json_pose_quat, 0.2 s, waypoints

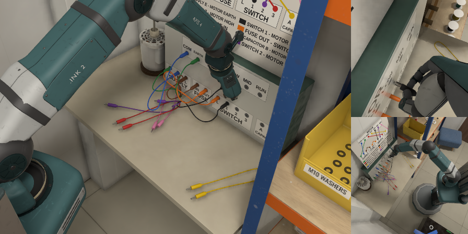R 654 -296 972, 64 30 -71, -42 -64 -65, 0, tips 19 35 106, 19 56 108, 7 46 62. Base. Camera -258 -393 1717, 69 19 -70, 27 -96 1
{"arm": {"position": [0.654, -0.296, 0.972], "rotation": [0.274, -0.865, 0.324, -0.266], "gripper": 0.000, "thumb": [0.019, 0.035, 0.106], "index": [0.019, 0.056, 0.108], "middle": [0.007, 0.046, 0.062]}, "base": [0.000, 0.000, 0.000]}

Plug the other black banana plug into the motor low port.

{"arm": {"position": [0.661, -0.300, 0.972], "rotation": [0.273, -0.867, 0.318, -0.268], "thumb": [0.020, 0.044, 0.102], "index": [0.020, 0.047, 0.103]}}
